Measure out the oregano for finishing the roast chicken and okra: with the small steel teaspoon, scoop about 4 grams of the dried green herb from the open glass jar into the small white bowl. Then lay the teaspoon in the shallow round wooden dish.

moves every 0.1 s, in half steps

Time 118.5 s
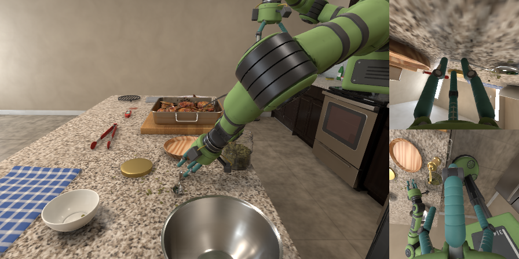C521 R568502461500600500569500572102e624463499 L495596403447577534514548413032e530510328

L498504499489502485500
L497506501478504473500
L497506501470506461500e475482538
L499506504463508452500
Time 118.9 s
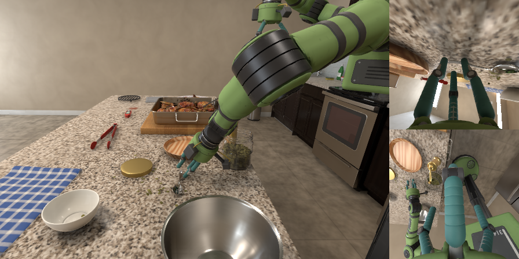C521 R568502461500600500569500572102e624463499 L495597403456585528517538409032e529509330

L499504504460508446500
L500498504461508445500
L502492505464506443500
L505488504472504451500
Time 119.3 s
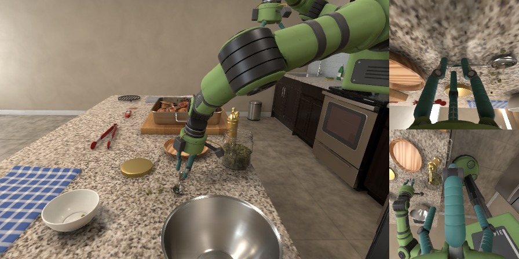C521 R567502461500600500569500572102e624463499 L494597403482598509521513403032e524507340

L505486504479502460500
L506490502487502473500
hold
hold
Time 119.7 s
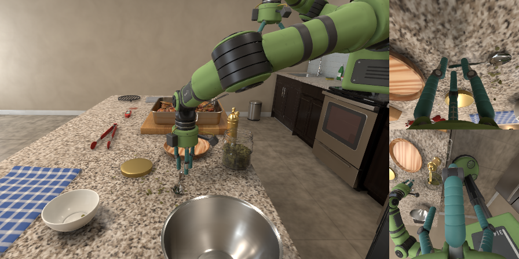C521 R567502461500600500569500572102e624463499 L494596404499600500521501402032e522508347

hold
L500500500
hold
L499500502499498502500
L504504506499484502500
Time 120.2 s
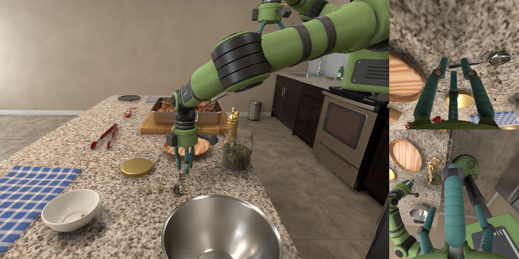C521 R568502461500600500569500572102e624463499 L495595404500600500521500402032e522508347

L508506512501468503500e497500507
L510510514502456501500
L510510514502454501500
L507512511502466501500
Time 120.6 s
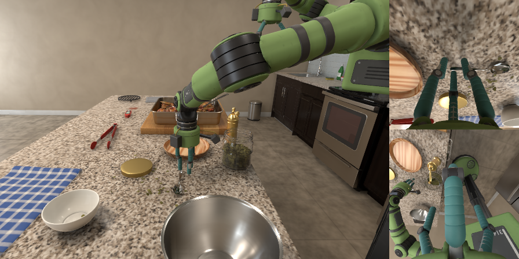C521 R568502461500600500569500572102e624463499 L496597406500600500541500409032e522508349

L504514506500480500500
L501514503
hold
L500506500
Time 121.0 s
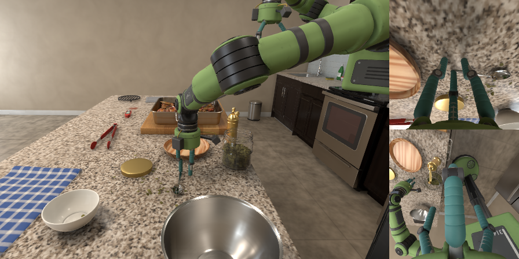C521 R568502461500600500569500572102e624463499 L496599406500600500547500412032e522509350

hold
L500496500
L498492499
L491488496
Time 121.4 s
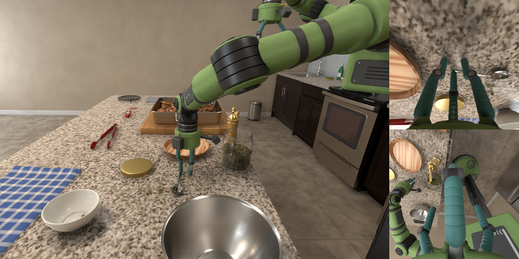C521 R568502461500600500569500572102e624463499 L496598406500600500546500411032e522509350

L480486490
L473490487
L471494487
L478498491
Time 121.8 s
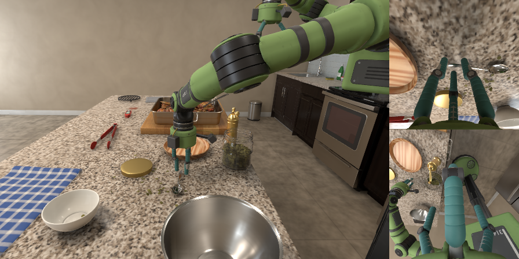C521 R568502461500600500569500572102e624463499 L492597405500600500547500411032e522509349

hold
hold
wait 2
L501502498
L499506497500498500500
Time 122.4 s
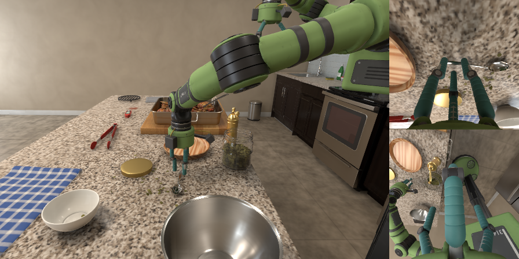C521 R568502461500600500569500572102e624463499 L491597404500600500546500411032e522509349

L499512497
L499514497
L500516500
L500516500
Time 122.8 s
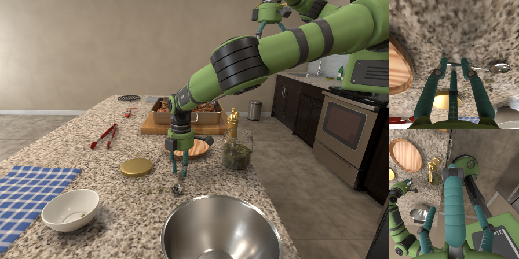C521 R568502461500600500569500572102e624463499 L491599404500600500547500412032e522509350

L500516500
L500516500
L500500500
hold
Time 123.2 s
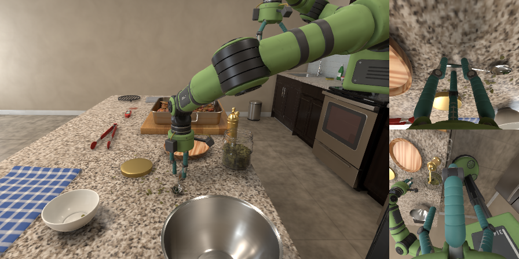C521 R568502461500600500569500572102e624463499 L491599404500600500547500412032e522510351

hold
hold
hold
hold
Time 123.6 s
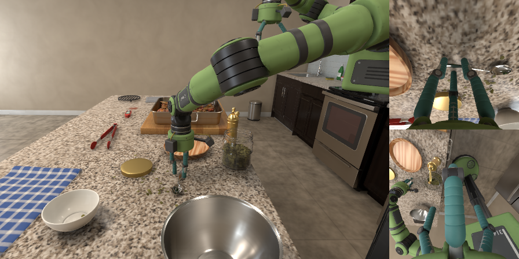C521 R568502461500600500569500572102e624463499 L491599404500600500547500412032e522510350

L500500500500500500468
hold
hold
hold
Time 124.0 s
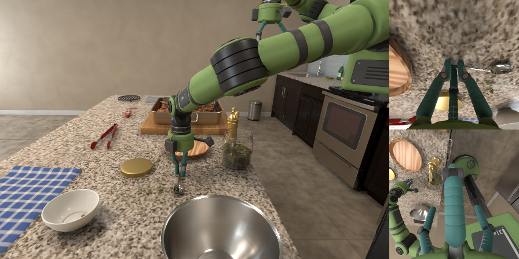C521 R567502461500600500569500572102e624463499 L491600404500600500547500412015e522510350

hold
L500488500
L500474500
L498448499
L500428500
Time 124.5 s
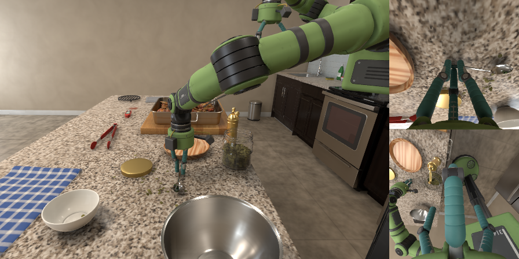C521 R567502461500600500569500572102e624463499 L491597404500600500547500412015e522509349

L500434500
hold
L501482498
L500494500
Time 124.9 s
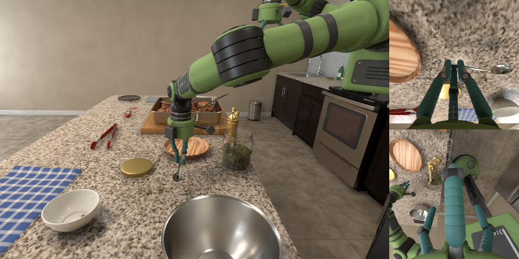C521 R568502461500600500569500572102e624463499 L491588404500600500547500412015e521505346

hold
hold
L511484504504506501500
L525466507507514503500
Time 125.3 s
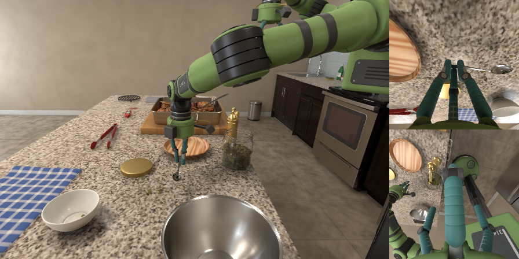C521 R567502461500600500569500572102e624463499 L491588404500600500547500412015e522505346

L547432516514526503500
L569406522518538503500
L585382524523548502500
L598370524527554502500
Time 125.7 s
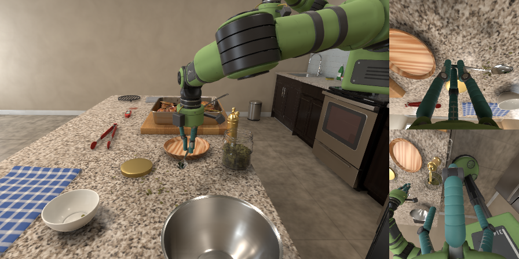C521 R567502461500600500569500572102e624463499 L500576407498600509532509406015e523500338

L605374521530558499500
L611386518531562497500
L612412515533566493500
L613434511536570490500
